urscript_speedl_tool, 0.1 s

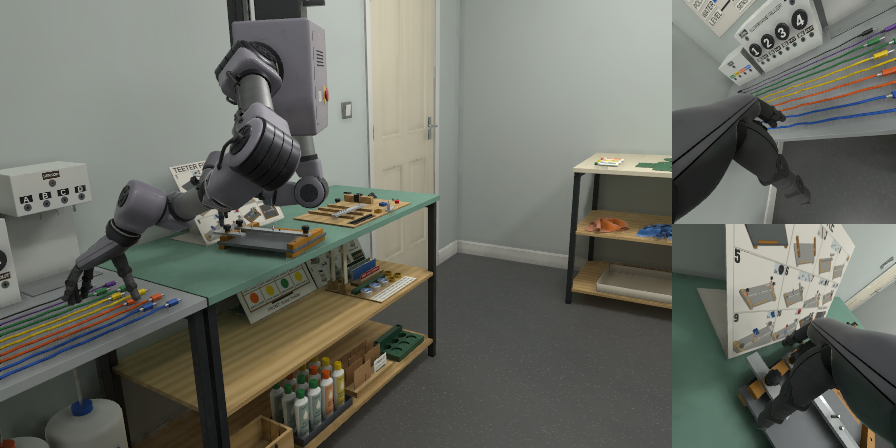R -389 442 1783, 0 100 -1, 2 1 100, 71, tips 15 -12 123, 26 104 125, 5 44 75, -11 40 66, -27 38 59. L -482 408 1041, 0 100 0, 99 0 -10, 96, tips 15 12 123, 26 -105 124, 5 -106 125, -16 -106 122, -40 -102 103. Base. Camera 541, -1 26 97, 100 4 0

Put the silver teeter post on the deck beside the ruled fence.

speedl(in_tool([0.056, 0.090, -0.010, 0.00, 0.00, -0.39]), a=5) # right
rq_move(95) # right
set_thumb([0.000, 0.038, -0.001]) # right
set_index([-0.005, -0.031, 0.000]) # right
set_middle([0.000, 0.000, 0.000]) # right
set_ring([0.000, 0.000, 0.000]) # right
set_little([0.000, 0.000, 0.000]) # right
speedl(in_tool([0.000, 0.000, 0.000, 0.00, 0.00, 0.00]), a=5) # left
rq_move(0) # left
set_thumb([0.000, 0.000, 0.000]) # left
set_index([0.000, 0.000, 0.000]) # left
set_middle([0.000, 0.000, 0.000]) # left
set_ring([0.000, 0.000, 0.000]) # left
set_little([0.000, 0.000, 0.000]) # left
set_base([0.000, 0.000, 0.00])
